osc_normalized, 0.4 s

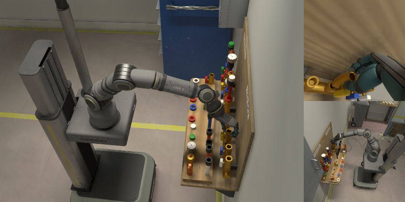R 632 -89 187, 5 -3 -100, 89 -45 6, 19, tips 13 22 104, 20 54 106, 5 52 105. Base. Camera 516 -925 1348, -15 64 -76, 99 15 -7

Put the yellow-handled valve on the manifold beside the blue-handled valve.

[0.009, -0.008, -0.084, -0.008, 0.026, -0.028, 0.90, 0.000, 0.000, 0.000, 0.000, 0.000, 0.000, 0.000, 0.000, 0.000, 0.000, 0.000, 0.000]
